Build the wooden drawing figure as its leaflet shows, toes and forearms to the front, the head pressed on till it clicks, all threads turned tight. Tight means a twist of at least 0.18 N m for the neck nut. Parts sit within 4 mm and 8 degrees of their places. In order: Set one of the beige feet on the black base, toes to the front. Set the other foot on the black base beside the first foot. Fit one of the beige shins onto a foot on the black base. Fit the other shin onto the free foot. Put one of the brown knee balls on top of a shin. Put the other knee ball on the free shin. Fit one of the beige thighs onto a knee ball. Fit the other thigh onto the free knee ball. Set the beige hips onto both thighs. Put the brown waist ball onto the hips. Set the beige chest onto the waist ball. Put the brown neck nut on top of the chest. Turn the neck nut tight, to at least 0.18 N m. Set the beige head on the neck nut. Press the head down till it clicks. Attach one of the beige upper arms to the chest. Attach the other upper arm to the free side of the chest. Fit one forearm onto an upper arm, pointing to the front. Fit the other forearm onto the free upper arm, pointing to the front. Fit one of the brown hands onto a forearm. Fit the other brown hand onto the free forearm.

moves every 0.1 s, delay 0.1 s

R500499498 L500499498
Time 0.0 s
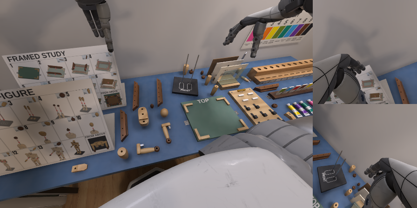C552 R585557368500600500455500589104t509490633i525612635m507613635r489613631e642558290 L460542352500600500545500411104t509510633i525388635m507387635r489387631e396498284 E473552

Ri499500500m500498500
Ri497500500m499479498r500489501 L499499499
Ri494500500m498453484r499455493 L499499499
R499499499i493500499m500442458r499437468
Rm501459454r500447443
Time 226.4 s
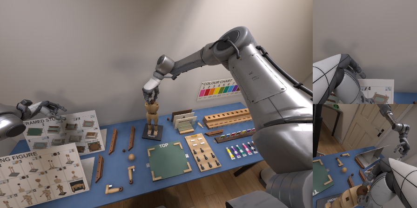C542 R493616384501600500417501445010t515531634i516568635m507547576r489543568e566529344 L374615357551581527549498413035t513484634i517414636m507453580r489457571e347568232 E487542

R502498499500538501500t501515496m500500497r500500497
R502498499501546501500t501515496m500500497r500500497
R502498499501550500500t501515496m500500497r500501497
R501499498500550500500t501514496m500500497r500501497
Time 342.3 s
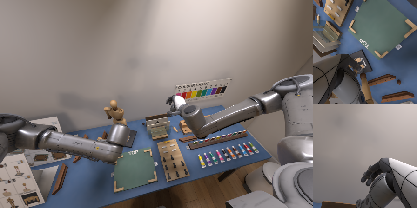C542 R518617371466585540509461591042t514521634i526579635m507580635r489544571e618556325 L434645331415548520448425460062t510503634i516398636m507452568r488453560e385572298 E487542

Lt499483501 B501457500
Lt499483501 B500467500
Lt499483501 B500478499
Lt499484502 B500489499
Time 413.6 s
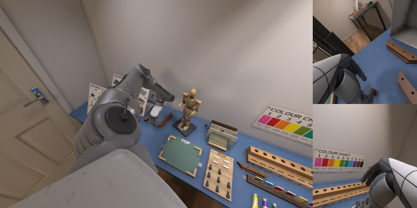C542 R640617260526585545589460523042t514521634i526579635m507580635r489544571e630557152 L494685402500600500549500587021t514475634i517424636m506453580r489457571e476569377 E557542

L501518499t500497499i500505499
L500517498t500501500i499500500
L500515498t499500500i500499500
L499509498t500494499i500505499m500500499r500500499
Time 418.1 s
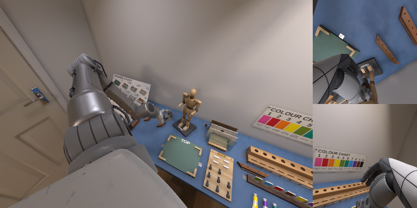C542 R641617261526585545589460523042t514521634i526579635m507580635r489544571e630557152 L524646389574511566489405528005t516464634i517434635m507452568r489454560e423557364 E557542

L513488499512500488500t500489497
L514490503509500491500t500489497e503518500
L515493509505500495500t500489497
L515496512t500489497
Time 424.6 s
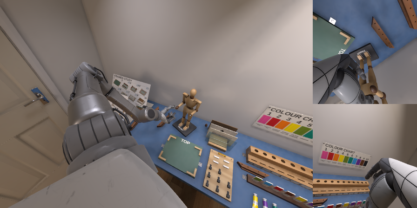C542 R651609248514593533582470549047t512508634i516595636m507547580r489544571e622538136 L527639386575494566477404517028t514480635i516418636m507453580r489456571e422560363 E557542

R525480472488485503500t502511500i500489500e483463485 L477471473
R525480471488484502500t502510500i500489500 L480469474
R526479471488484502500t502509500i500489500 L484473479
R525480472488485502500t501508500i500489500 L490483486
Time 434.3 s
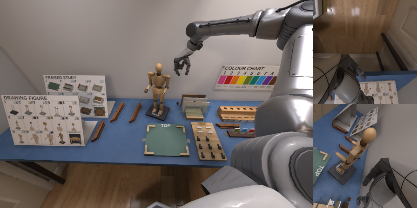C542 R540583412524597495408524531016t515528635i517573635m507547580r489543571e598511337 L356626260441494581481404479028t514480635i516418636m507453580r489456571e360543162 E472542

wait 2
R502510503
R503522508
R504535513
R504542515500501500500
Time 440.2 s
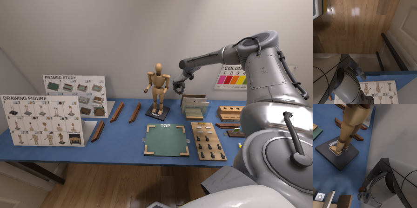C542 R545626426525597500409524534004t516537634i517568635m507547570r489545561e588530349 L356626260441494581481404479028t514480635i516418636m507453580r489456571e360543161 E472542

R502477465516502495500t501511497m500501499r500501499e532470471
R498488462516501496500e537491472 L500499499
R497496463515501496500e538510476
R498498462516501496500e536516477
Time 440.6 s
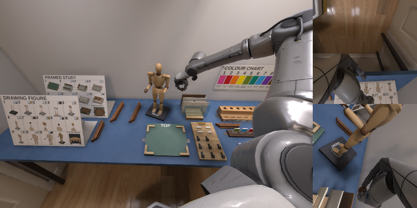C542 R546614415532593518412522541005t516537634i517568635m507548568r489546560e601517338 L356626260441494581481404479028t514480635i516418636m507453580r489456571e360543162 E472542

R499498460518502495500e531515479
R499496459519502495500e524513482
R499496460519502495500e517512487
R499497461519502495500e511511493
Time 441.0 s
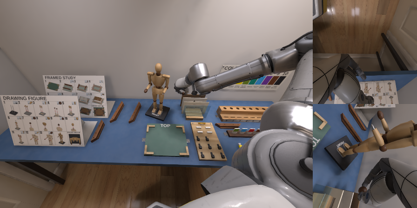C542 R544612398539582542414516549005t516537634i517568635m507548568r489546560e615524327 L356626260441494581481404479028t514480635i516418636m507453580r489456571e360543162 E472542

R498497462519502495500
R494498466519502494500
R490498470519502494500
R483498476519502494500
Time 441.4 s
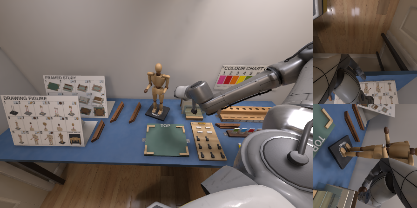C542 R542610384545565561416508554005t516537634i517568635m507548568r489546560e615530330 L356626260441494581481404479028t514480635i516418636m507453580r489456571e360543162 E472542

R478498481519503493500e460525541
R472498486520503493500e449531546
R467497490520503493500e444539544
R466497492520503494500e445547537
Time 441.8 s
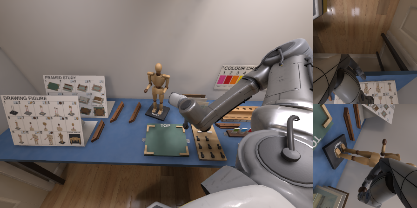C542 R533607377551544574418499557005t516537634i517568635m507548568r489546560e598541346 L356626260441494581481404479028t514480635i516418636m507453580r489456571e360543162 E472542

R465498492519502494500e450557526
R468500492517502494500e472578509
R474500493514502495500e492596489
R480500494514503495500e496594480
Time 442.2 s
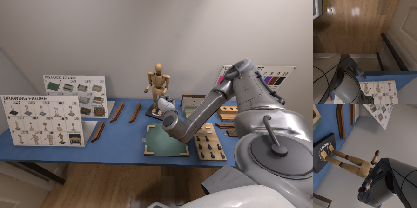C542 R519605374555521581419491557005t516537634i517568635m507548568r489546560e586570350 L356626260441494581481404479028t514480635i516418636m507453580r489456571e360543162 E472542

R478499494517503495500e484579480
R473499495518503494500e473562484
R475499499516503494500e475543488
R484499505512502495500e484525492
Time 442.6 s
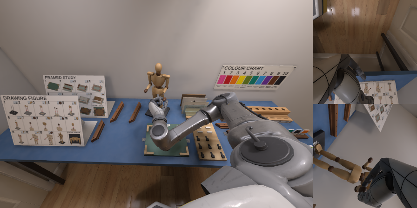C542 R508603372558500582420483557005t516537634i517568635m507548568r489546560e577595344 L356626260441494581481404479028t514480635i516418636m507453580r489456571e360543162 E472542

R497500512507501497500e500514492
R506499516e510508492
R507499512e510503495
R504500504500500500500
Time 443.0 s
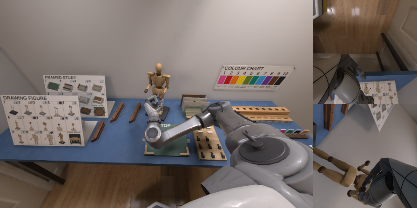C542 R507602377559491580420481557005t516537634i517568635m507548568r489546560e579599342 L356626260441494581481404479028t514480635i516418636m507453580r489456571e360543162 E472542

R501500500
hold
hold
hold
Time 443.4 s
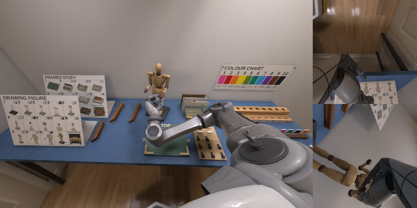C542 R507602377559491580420481557005t516537634i517568635m507548568r489546560e579599342 L356626260441494581481404479028t514480635i516418636m507453580r489456571e360543162 E472542

R502500499
R502500499
hold
R502500500
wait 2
R502499499500498500500
R503498498499495500500e511499496
R504498498498494500500
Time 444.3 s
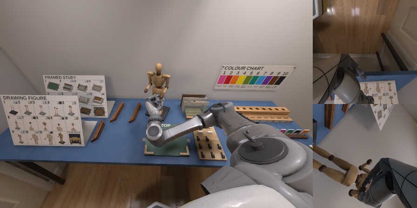C542 R507602377557491581419481555005t516537634i517568635m507548568r489546560e582598341 L356626260441494581481404479028t514480635i516418636m507453580r489456571e360543162 E472542

R505498498498494500500e517500492
R504498498499495500500e513500494
R503499499e507500496
hold
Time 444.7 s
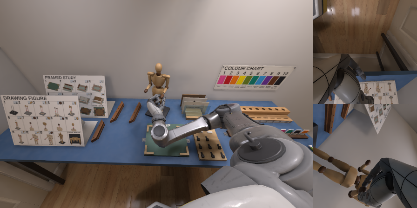C542 R508602377551493586415482549005t516537634i517568635m507548568r489546560e586598339 L356626260441494581481404479028t514480635i516418636m507453580r489456571e360543162 E472542

hold
hold
R501499500501500500500
R501499502502500500500e501506496
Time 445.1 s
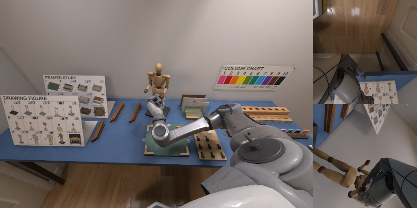C542 R508602377551493586415482549005t516537634i517568635m507548568r489546560e587598339 L356626260441494581481404479028t514480635i516418636m507453580r489456571e360543162 E472542

R502499504e502508494
R503500504e503507494
R503499504
R503499504
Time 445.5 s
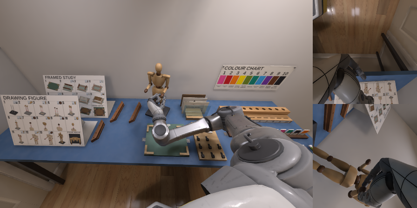C542 R508602379551492586415482549005t516537634i517568635m507548568r489546560e587600337 L356626260441494581481404479028t514480635i516418636m507453580r489456571e360543162 E472542

hold
R502499501
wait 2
R502499501
R503499503
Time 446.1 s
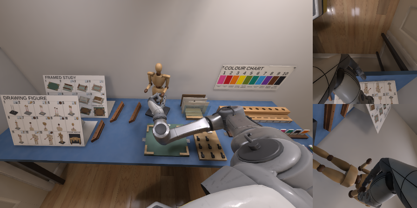C542 R509602380551492586415482549005t516537634i517568635m507548568r489546560e588600337 L356626260441494581481404479028t514480635i516418636m507453580r489456571e360543162 E472542

R502499503
hold
hold
hold
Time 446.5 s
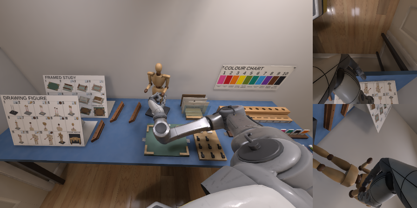C542 R509601381551492586415482549005t516537634i517568635m507548568r489546560e589599337 L356626260441494581481404479028t514480635i516418636m507453580r489456571e360543162 E472542

Rt501506498i500494498
Rt500501500i500499500
Rt500499500i500501500
hold
Rt500499500i500501500
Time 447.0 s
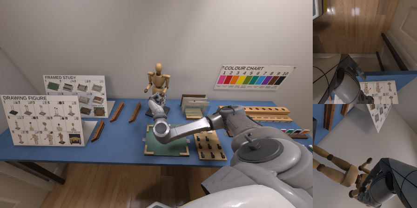C542 R509601381551492586415482549007t516536635i517570636m507548568r489546560e589599337 L356626260441494581481404479028t514480635i516418636m507453580r489456571e360543162 E472542

Rt500499500i500501500
Rt499495500i500505500m500500501r500500501
Rt498490500i500508500m500499506r500498505
Rt498488500i500510500r500497507
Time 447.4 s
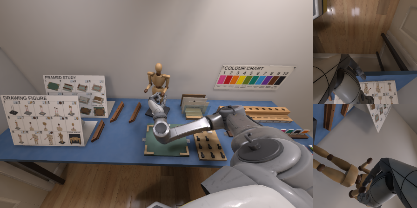C542 R509601381551492586415482549010t516534635i517572636m507548568r489546560e589599337 L356626260441494581481404479028t514480635i516418636m507453580r489456571e360543162 E472542

Rt498489500i500509500m500500506r500497507
Ri500505500m500500506r500499506
Ri500501500m500500506r500500504
hold
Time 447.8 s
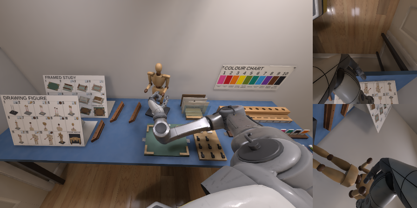C542 R509601381551492586415482549028t514521635i516583636m507547576r489543568e589599337 L356626260441494581481404479028t514480635i516418636m507453580r489456571e360543162 E472542

Rr500500501
Rr500500501
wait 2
R499500492
R495501485
